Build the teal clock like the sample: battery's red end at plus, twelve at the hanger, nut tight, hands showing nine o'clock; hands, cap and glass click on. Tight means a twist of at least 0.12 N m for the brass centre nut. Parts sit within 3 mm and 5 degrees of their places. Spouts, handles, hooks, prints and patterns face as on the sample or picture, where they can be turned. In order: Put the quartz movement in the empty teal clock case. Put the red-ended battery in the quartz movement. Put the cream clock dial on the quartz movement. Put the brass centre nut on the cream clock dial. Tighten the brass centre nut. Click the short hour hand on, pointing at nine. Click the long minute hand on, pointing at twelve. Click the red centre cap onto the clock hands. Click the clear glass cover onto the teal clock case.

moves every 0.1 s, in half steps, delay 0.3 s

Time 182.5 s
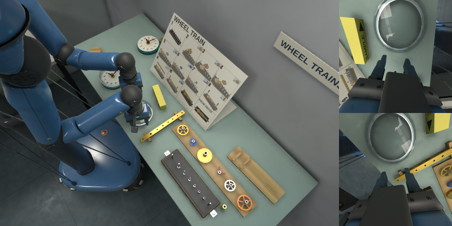C562 R465726354500600500597500523050e394686323 L456728394500600500403500477050e383687421

hold
hold
hold
hold
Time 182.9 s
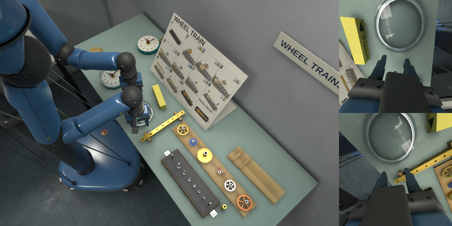C562 R465728354500600500597500523050e394686323 L456728394500600500403500477050e383687421

L500500502
hold
hold
hold
R500508502 L502508500
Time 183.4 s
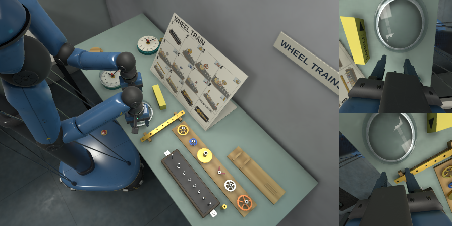C562 R465728354500600500597500523050e394686323 L456728394500600500403500477050e383687421

R500518504500502500500 L502518502
R500530504 L502530502
R500540504 L500540500
R500538502 L500538500
R500530502 L500530500
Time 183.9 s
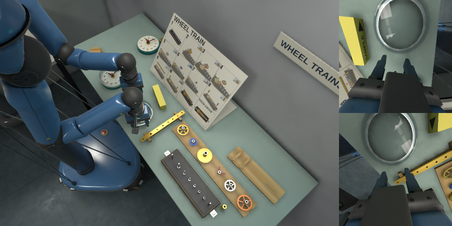C562 R465730354500600500597500523050e394686323 L456730394500600500403500477050e382687421

R499518504 L501516496
R497506508 L501504490
R497500510 L503500488
R499498510 L503500490
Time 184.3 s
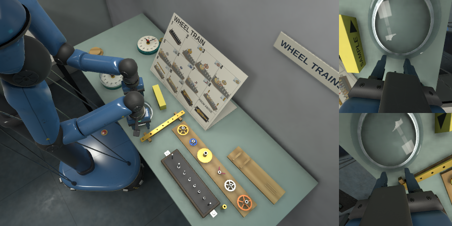C562 R465738355500600500597501522050e393685322 L456738394500600500403500477050e382688421

hold
L501498496500502498500
hold
hold
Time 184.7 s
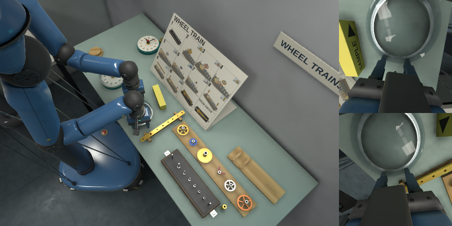C562 R465739357500600499597500522050e394686321 L457739393500600500403500477050e382687421

R499486506 L501486496
R499470506 L500470496
R500446514 L500444504
R497430527 L500428516
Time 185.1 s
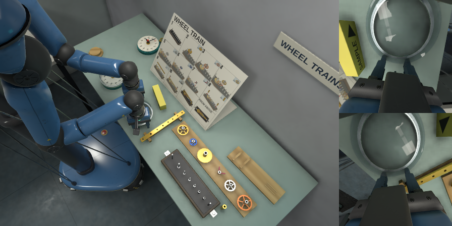C562 R465739357500600499597500522050e394686321 L457739393500600501403500477050e382687421

R494438553 L495436543
R492456580 L492456569
R490478596 L490478586
R490494602 L491494592
